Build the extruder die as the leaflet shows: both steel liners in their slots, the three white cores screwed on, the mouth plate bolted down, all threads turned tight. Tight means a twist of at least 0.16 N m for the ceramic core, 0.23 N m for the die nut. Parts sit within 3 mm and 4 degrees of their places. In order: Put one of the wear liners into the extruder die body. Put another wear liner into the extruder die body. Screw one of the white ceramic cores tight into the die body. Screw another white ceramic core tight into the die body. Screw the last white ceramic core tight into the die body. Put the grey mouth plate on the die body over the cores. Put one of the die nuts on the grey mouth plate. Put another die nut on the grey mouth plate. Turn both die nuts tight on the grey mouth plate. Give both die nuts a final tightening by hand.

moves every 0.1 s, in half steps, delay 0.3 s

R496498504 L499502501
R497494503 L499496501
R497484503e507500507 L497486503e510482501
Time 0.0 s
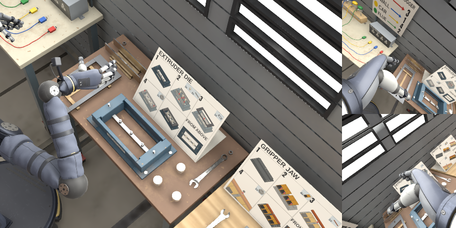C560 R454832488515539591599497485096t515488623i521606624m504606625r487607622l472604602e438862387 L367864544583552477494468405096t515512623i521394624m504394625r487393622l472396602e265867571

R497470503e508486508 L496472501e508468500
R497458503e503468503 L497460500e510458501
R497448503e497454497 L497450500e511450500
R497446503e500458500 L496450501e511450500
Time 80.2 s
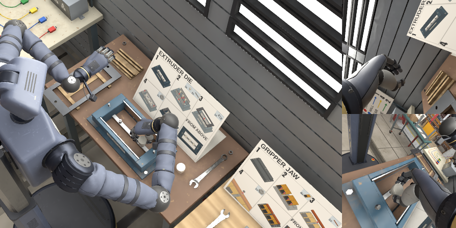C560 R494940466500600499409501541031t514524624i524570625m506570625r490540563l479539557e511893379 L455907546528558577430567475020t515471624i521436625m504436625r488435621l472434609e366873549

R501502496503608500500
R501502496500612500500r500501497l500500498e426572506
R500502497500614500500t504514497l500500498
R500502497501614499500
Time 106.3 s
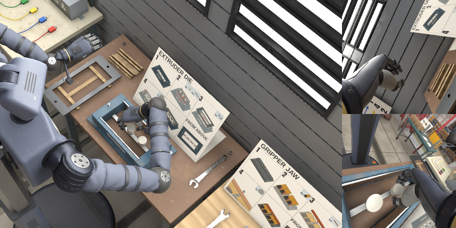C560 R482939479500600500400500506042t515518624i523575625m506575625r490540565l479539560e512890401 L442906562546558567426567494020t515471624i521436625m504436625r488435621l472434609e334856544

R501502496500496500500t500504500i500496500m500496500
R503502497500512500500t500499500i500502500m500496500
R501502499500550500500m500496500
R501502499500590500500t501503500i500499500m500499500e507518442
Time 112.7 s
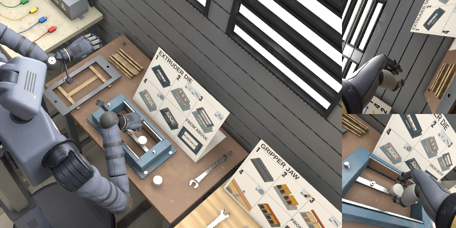C560 R481939480501600500570499572035t515521624i524571625m507571626r491541557l478541552e485917382 L442906562546558567426567494020t515471624i521436625m504436625r488435621l472434609e334856544

R501502499501386501500m500501500r500499504
R503502497500388503500
R503502497500390503500r500501504l500500502e540462565
R503502500500388503500i499500500r500501504l500500502
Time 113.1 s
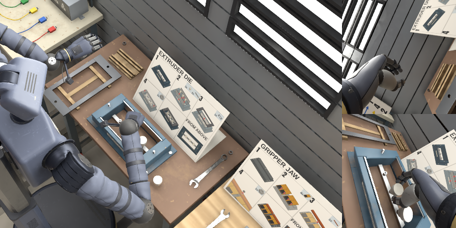C560 R481939480501600500503500600041t515519624i524574625m506575626r490541558l478540554e500905376 L442906561546558567426567494020t515471624i521436625m504436625r488435621l472434609e334856544

R500502500500386503500
R500500500500386503500l500500502
R499500499500384503500r500499501
R501500499500384500500
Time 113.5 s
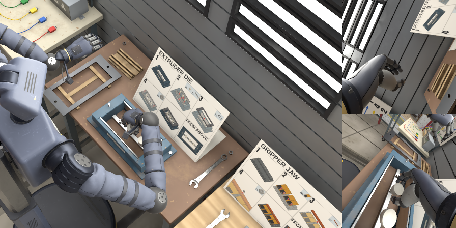C560 R482939479501600500428501569042t515519624i524575625m507575626r490541563l478540557e510895384 L442906561546558567426567494020t515471624i521436625m504436625r488435621l472434609e334856544

R501500499500392500500t500504500i500496500m500495500l501499501
R500500497499430501500t500505500i500495500m500494500
R500502497499470501500i500495500m500494500
Rt499500500i500495500m500495500
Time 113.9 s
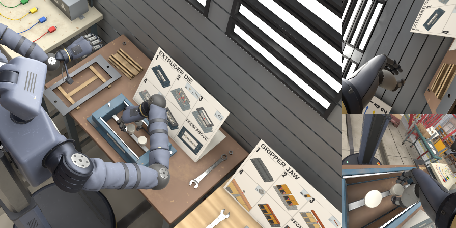C560 R482939480500600501402500482042t515519624i523575625m507575626r490540566l478540559e510889409 L442907562546558567426567494020t515471624i521436625m504436625r488435621l472434609e334856544

R500502497499510499500t500502500i500499500m500498499
R501502499499550499500t500508498i500497499m500496498r500501498l500501498
R503504500500590500500t501515497i500495498m500494497r500500497l500500497
R503504497501608501500t502515497
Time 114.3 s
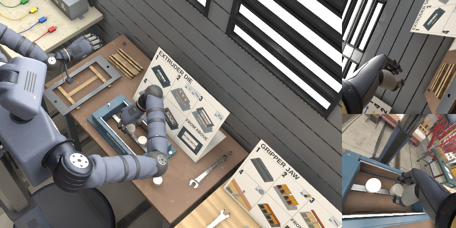C560 R481939480499600500408499461034t515521624i523570626m506570626r490540566l479539560e509888413 L442907562546558567426567494020t515471624i521436625m504436625r488435621l472434609e334856544

R503502494503612500500i499493499m499493498r500500497l501500497e501522417
R501502496500614500500r500500497
R501502496500614500500l501501498
R500502497503610500500t503513497r499500497l500500498e466540446
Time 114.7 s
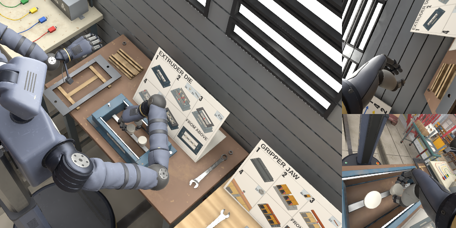C560 R482939480500600500404500527031t514524624i524569625m507570625r491540563l479539557e511893393 L442907562546558567426567494020t515471624i521436625m504436625r488435621l472434609e334856544

R500504497503608500500e446560466
R501504496501610499500r500501497l500500498
R501504496500612500500
R501504499500612500500e409576537
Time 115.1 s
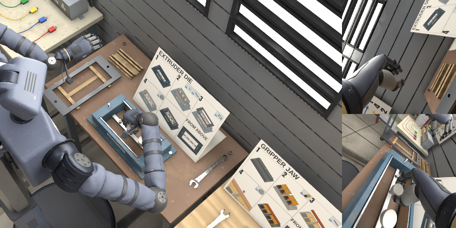C560 R481939480500600499446501584031t514524624i524569625m506569625r491540560l479540555e508897380 L442907562546558567426567494020t515471624i521436625m504436625r488435621l472434609e334856544

R501502499500614497500t503513497r499501499l500501499
R503502497500614497500
R503502497499608499500
R500502497499572499500i499493498r500501499l500501499
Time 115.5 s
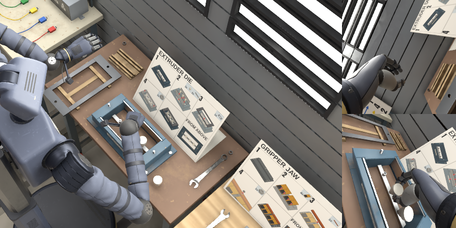C560 R482939480499600500526500597031t515524624i524569626m506569625r491541558l479540553e494910376 L442906562546558567426567494020t515471624i521436625m504436625r488435621l472434609e334856544

R500502497499528499500
R503502497499506499500
hold
hold
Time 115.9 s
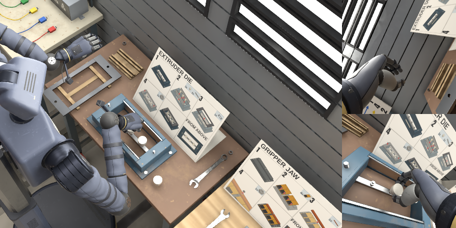C560 R482939480500600501583500555031t515523624i524569626m506569625r490541557l478541552e475921388 L441907562546558567426567493020t515471624i521436625m504436625r488435621l472434609e334856544

R501502499500502500500t501511498i499494499m500495499r500501500
R501502499500496500500t500504499i500498499m500498499
R501502499499456501500t500499500i500501500m500501500r500499500e537486492
R501504499499412501500t500498500i500502500m500502500r500499500
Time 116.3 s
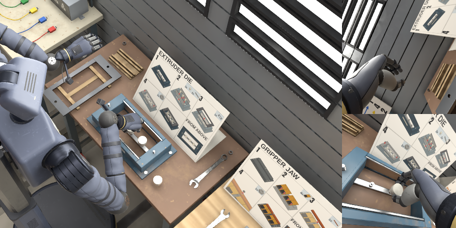C560 R482939479501600500585499553031t516523624i524569625m506569625r490542556l478542551e474922389 L442906562546558567426567494020t515471624i521436625m504436625r488435621l472434609e334856544

R503504497500390500500t500497500i500503500m500503500
R501502496501386501500t500496500i500504500m500504500
R501502496500386503500t500497500
R501504499500386503500t500499500m500503500r500500503l500500502
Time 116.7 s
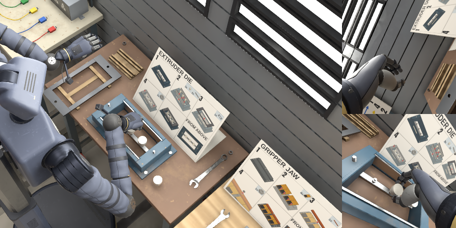C560 R481939480501600499555500584035t516521624i524571625m506571625r490542556l478541551e488915379 L442906562546558567426567494020t515471624i521436625m504436625r488435621l472434609e334856544

R504502499501388501500t499500500i500501500r500499504l500499503
R504502499503390503500
R501502499500390503500r500499506l501498505e530472583
R501502499500388503500l500499503
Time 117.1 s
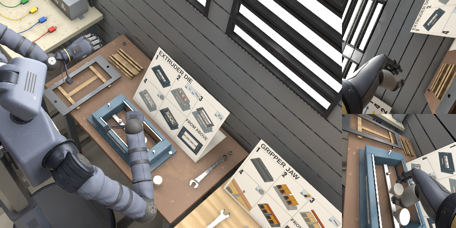C560 R481939480501600499483501599041t516518624i524575625m506574625r490542557l478541552e502903376 L442906561546557567426567494020t515471624i521436625m504436625r488435621l472434609e334856544

R500502500500386503500r500500504l500500503
R500502500499384501500r500500502l500500502
R499502499499384501500r500500502
R500500497499390501500t500503500i500497500m501496500l501499502
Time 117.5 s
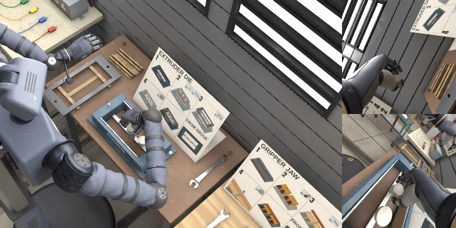C560 R482939479501600500416501555042t515518624i524575625m506575625r490540563l478539557e510895388 L442906561546558567426567494020t515471624i521436625m504436625r488435621l472434609e334856544

R500500497499426501500t500505500i500495500m501495500
R500502497499468499500m500495500
R501504496499494499500t500504500i500495500m500495500
R501502496500508500500t500499500i500498500m500498500
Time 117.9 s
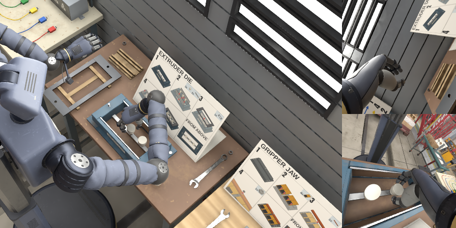C560 R482939480500600501403500474041t515519624i524575625m506575625r490540566l478539559e510890409 L442907562546558567426567494020t515471624i521436625m504436625r488435621l472434609e334856544

R500502497500546500500t500505499m500497499r500500499l500500499
R501504499500586500500t501511498i499496499m500495498r500500497l500500498
R503504497500608500500t502515497i499495499m499494498l501500497
R503502497501612501500r500500497e500522418
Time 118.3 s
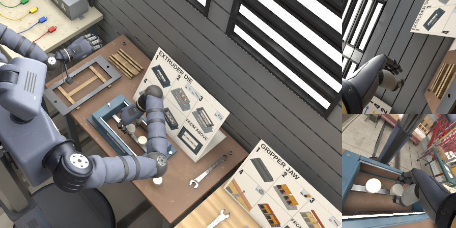C560 R481939480500600500407500463033t515522624i524570625m506570626r490540566l479539560e509889412 L442906562546558567426567494020t515471624i521436625m504436625r488435621l472434609e334856544

R503502497501612501500t502514497i499493498m500492497r500500497l501501497
R501504496501614501500r500500497
R500504497500612500500i499492498r500500497l500500498
R501502496501608499500r500500497l500500498e465538465
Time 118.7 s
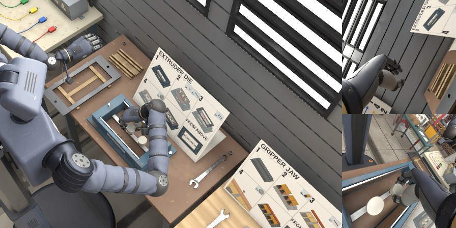C560 R482939480500600500406501535031t514524624i524570625m506570625r490540563l479539557e510894394 L442906561546558567426567494020t515471624i521436625m504436625r488435621l472434609e334856544

R501502496503606500500
R500504497503608500500t503513497r500501497l500501498
R501504499501610499500
R501502499500612500500
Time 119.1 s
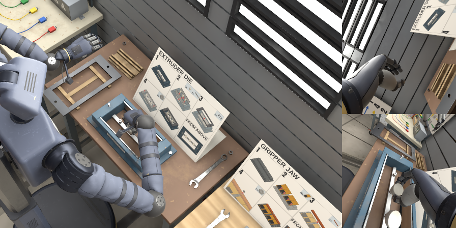C560 R482939480500600499462501593031t514524624i524569625m507570625r491540560l479539554e506899378 L442907562546558567426567494020t515471624i521436625m504436625r488435621l472434609e334856544

R501502499499614499500m499492498r499501499l500501499
R501502499499614499500t502512498i499493499m499493498
R500502497500582497500t501506499i499497499m500497499
R500502497500538497500t499500500i500501500m501501500r501499500l500499501
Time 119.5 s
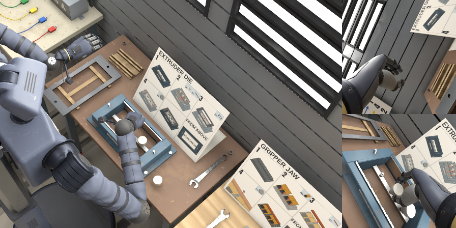C560 R482939480499600500542500591031t515524624i524569625m507570625r491541557l479540552e491912378 L442906561546558567426567494020t515471624i521436625m504436625r488435621l472434609e334856544

R503502497499478499500t500499500i500502500m501502500
R503502497497422500500t500497500i500503500m500503500e561472473
R503504497500394500500t500497500i500504500m500504500
R503504497500386500500t500497500
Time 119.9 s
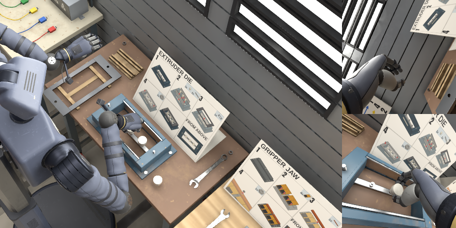C560 R482939480500600501585499553033t515523624i524570625m506570625r490541557l478541552e477921388 L441907562546558567426567493020t515471624i521436625m504436625r488435621l472434609e334856544

R501504496499384501500r500499502l500500502
R501504499500386503500i500501500r499501505l501499504
R503502500501390504500r499500505l500499503
R504500499501394501500r499499504
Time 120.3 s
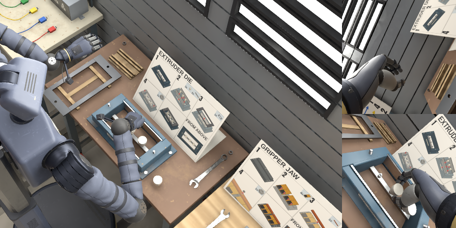C560 R482939480501600500532500595040t515519624i524574625m507574625r491540557l478540552e493911377 L442906561546557567426567494020t515471624i521436625m504436625r488435621l472434609e334856544

R503502497501392501500r500499503l500500502
R501502499500388503500l501499502
R500502500500386503500r500500502l501500502
R500500500500386503500r500500502l501500502
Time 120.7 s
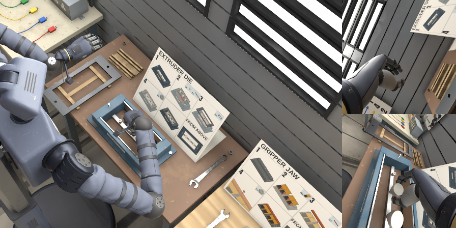C560 R482939480501600500452501588042t515518624i524575625m507575625r490540562l478539556e508897379 L442906562546558567426567494020t515471624i521436625m504436625r488435621l472434609e334856544

R500500500499384501500
R499502499500384500500r500501501
R500502497500408500500t500505500i500495500m500495500l500500501
R500500497499452501500
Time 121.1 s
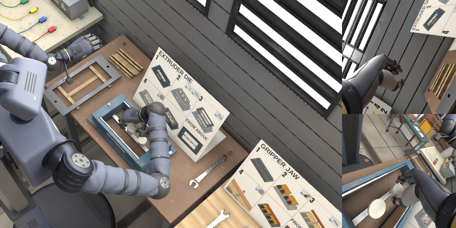C560 R482939480500600500401500513042t515518624i524575625m507575625r490539565l479539559e512890402 L442907562546558567426567494020t515471624i521436625m504436625r488435621l472434609e334856544

Rt500505500i500495500m500495500
Rt500499500i500495500m500495500
R503502497499528499500t500503500i500499500m500498500
R501504499499574499500t501509498i499498499m499497498r500500498l500501498
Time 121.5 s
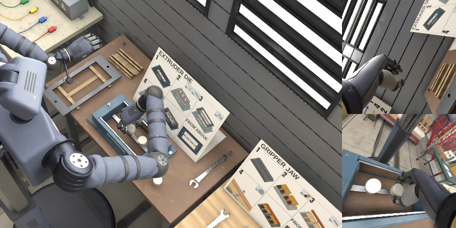C560 R481939480499600500408500461035t515521624i524571625m507571625r490540566l479539560e510887413 L441907562546558567426567493020t515471624i521436625m504436625r488435621l472434609e334856544

R501504499500602500500t501515497i499496499m499495498r500500497l501500497
R503502497501612501500t502515497i499494499m499493498l501500497
R503502497503614500500i499493499m500492498r500500497l501500497
R501502496503614500500r500500497
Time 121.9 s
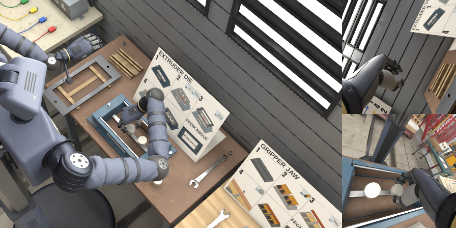C560 R481939480500600499401500486033t515522625i524570625m507570626r490540566l479539559e511889407 L441907562546558567426567494020t515471624i521436625m504436625r488435621l472434609e334856544

R500502497501612501500i499492498m500491497l500500498e477530438
R500504497501608501500r500500497l500500498e458548458
R503504497501608499500
R501502496501612499500t502514497r500501497l500501498e434566499
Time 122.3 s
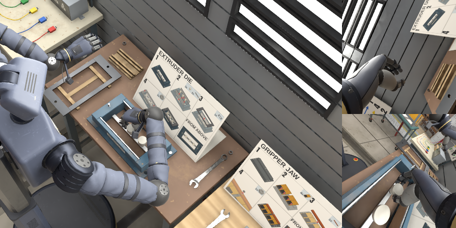C560 R482939480500600500431500572031t515524624i524570625m506570626r490540561l479539555e509896382 L442906562546558567426567494020t515471624i521436625m504436625r488435621l472434609e334856544

R500502497501614499500
R501502499501614499500
R503502497500614500500r499501498l500501499
R503502497500614500500
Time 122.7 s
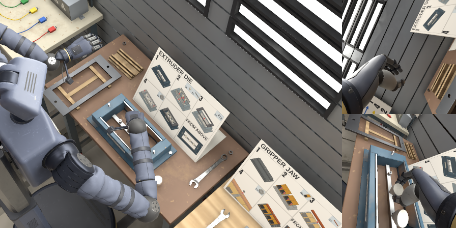C560 R481939480500600500494500600031t515524624i524569625m506569625r491540559l479540553e500905375 L442907562546558567426567494020t515471624i521436625m504436625r488435621l472434609e334856544

R501502496499594499500
R500502497500550497500
Rr500502499l500501499
hold
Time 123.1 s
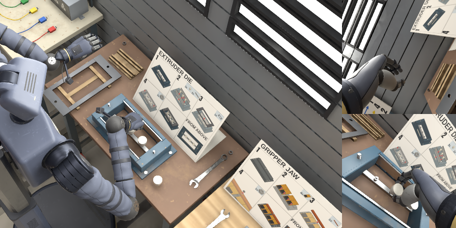C560 R482939480499600501571500570031t515523624i524569625m506569625r490541557l478541552e481919384 L442906562546558567426567494020t515471624i521436625m504436625r488435621l472434609e334856544

hold
R503502497497502500500t501508499i499496500m500496499r500499500
R503502497497496500500t500501500i500499500m500499500l500499501
R503502497500456500500t500499500i500501500m500501500
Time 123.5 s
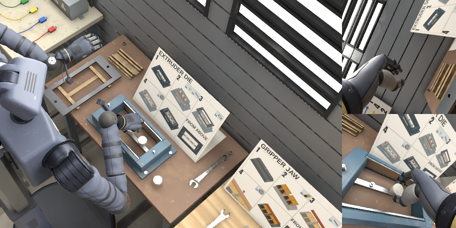C560 R482939480500600501585499553031t515523624i524569625m506569625r490543556l478542551e475921388 L442906562546558567426567494020t515471624i521436625m504436625r488435621l472434609e334856544

R503504497500412500500t500498500i500503500m500503500e571466460
R501504496501390501500t499497500i500504500m500504500
R501502496501386501500t499496500i500504500m500504500
R501502499500386503500m500503500r500500501
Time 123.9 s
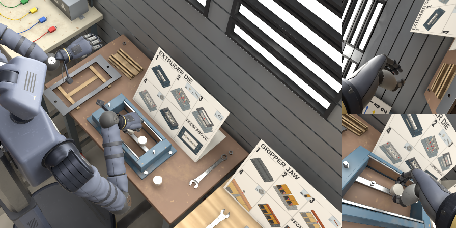C560 R482939480501600500577500564033t515522625i524570626m506570626r490542556l478541551e478920386 L441907562546558567426567493020t515471624i521436625m504436625r488435621l472434609e334856544

R503502500500386503500r500498502l501499502
R503502500501388504500t500500499r500499506l501499503
R503502497501390504500r500499505
R503502497501390501500t500501500l501498503e528472582
